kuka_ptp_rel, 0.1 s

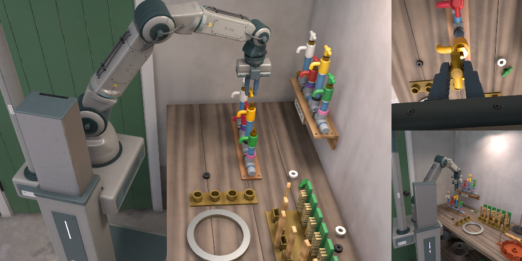R joints 77 30 23 86 -13 67 -67, 331 -478 1060, 0 -1 -100, 28 -96 1, 18. Torso joints 523. Base. Camera -893 -564 1898, 75 17 -64, 23 -97 1

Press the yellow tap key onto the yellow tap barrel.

PTP_REL {A1 -0.14, A2 0.45, A3 -0.17, A4 0.21, A5 -0.16, A6 -0.68, A7 0.11}
GRIP(0.5)
